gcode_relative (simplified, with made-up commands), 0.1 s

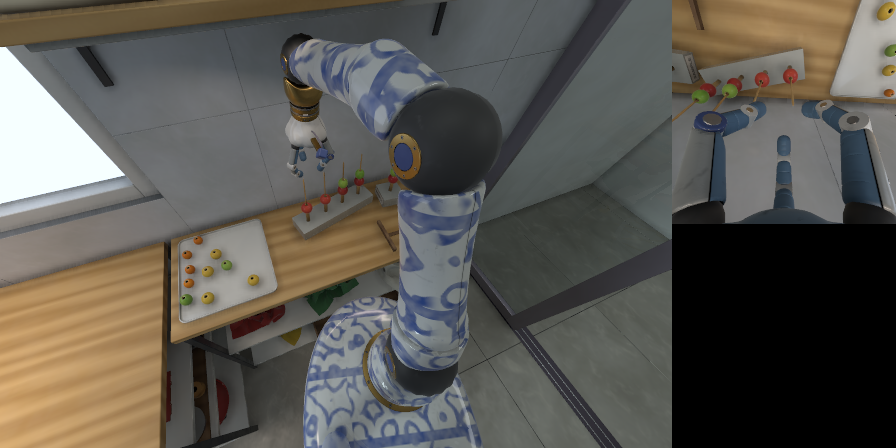R 516 167 267, 9 5 -99, 18 98 7, 47, tips 0 -32 147, 27 16 147, -27 16 146. Base. Camera 12 144 698, 58 -6 -81, -10 -99 0

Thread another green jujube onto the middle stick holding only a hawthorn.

G91 G1 X-11.0 Y21.8 Z-0.6 A0.2 B0.1 C-0.3 S47.6
